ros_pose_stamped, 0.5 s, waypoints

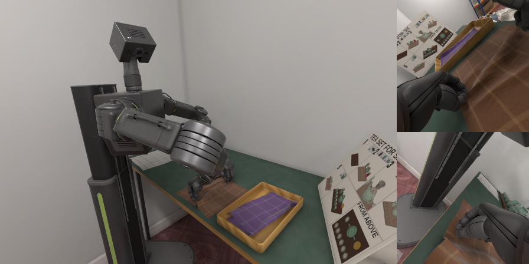R 276 -68 14, 0 0 -100, -72 70 0, 0, tips 13 36 106, 20 46 105, 6 42 107, -9 34 55, -18 33 50. L 406 84 13, 0 0 -100, -71 70 0, 0, tips 14 -46 98, 20 -54 104, 5 -54 102, -8 -34 52, -17 -33 47. Base. Camera 369 -721 483, -9 96 -27, 99 8 -6
right_pose: {position: {x: 0.2762, y: -0.0681, z: 0.0139}, orientation: {x: -0.389, y: 0.921, z: 0.000, w: 0.002}}
right_gripper: {position: 0.0000}
right_thumb: {thumb_x: 0.0133, thumb_y: 0.0362, thumb_z: 0.1056}
right_index: {index_x: 0.0198, index_y: 0.0462, index_z: 0.1052}
right_middle: {middle_x: 0.0062, middle_y: 0.0417, middle_z: 0.1066}
right_ring: {ring_x: -0.0086, ring_y: 0.0336, ring_z: 0.0553}
right_little: {little_x: -0.0179, little_y: 0.0331, little_z: 0.0500}
left_pose: {position: {x: 0.4061, y: 0.0838, z: 0.0125}, orientation: {x: 0.387, y: -0.922, z: 0.000, w: 0.000}}
left_gripper: {position: 0.0000}
left_thumb: {thumb_x: 0.0140, thumb_y: -0.0459, thumb_z: 0.0982}
left_index: {index_x: 0.0200, index_y: -0.0538, index_z: 0.1040}
left_middle: {middle_x: 0.0051, middle_y: -0.0539, middle_z: 0.1022}
left_ring: {ring_x: -0.0080, ring_y: -0.0338, ring_z: 0.0523}
left_little: {little_x: -0.0173, little_y: -0.0327, little_z: 0.0474}
base: {forward: 0.0000, left: 0.0000, turn_left: 0.000}

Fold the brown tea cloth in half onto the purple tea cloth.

right_pose: {position: {x: 0.2764, y: -0.0686, z: 0.0107}, orientation: {x: -0.388, y: 0.921, z: 0.000, w: 0.001}}
right_gripper: {position: 0.0236}
right_thumb: {thumb_x: 0.0121, thumb_y: 0.0188, thumb_z: 0.1034}
right_index: {index_x: 0.0202, index_y: 0.0606, index_z: 0.1057}
right_middle: {middle_x: 0.0053, middle_y: 0.0611, middle_z: 0.1047}
right_ring: {ring_x: -0.0086, ring_y: 0.0336, ring_z: 0.0554}
right_little: {little_x: -0.0175, little_y: 0.0333, little_z: 0.0502}
left_pose: {position: {x: 0.4066, y: 0.0834, z: 0.0121}, orientation: {x: 0.387, y: -0.922, z: -0.001, w: 0.001}}
left_gripper: {position: 0.0267}
left_thumb: {thumb_x: 0.0128, thumb_y: -0.0160, thumb_z: 0.1045}
left_index: {index_x: 0.0194, index_y: -0.0668, index_z: 0.1054}
left_middle: {middle_x: 0.0052, middle_y: -0.0675, middle_z: 0.1047}
left_ring: {ring_x: -0.0079, ring_y: -0.0326, ring_z: 0.0526}
left_little: {little_x: -0.0175, little_y: -0.0328, little_z: 0.0487}
base: {forward: 0.0001, left: 0.0001, turn_left: -0.001}
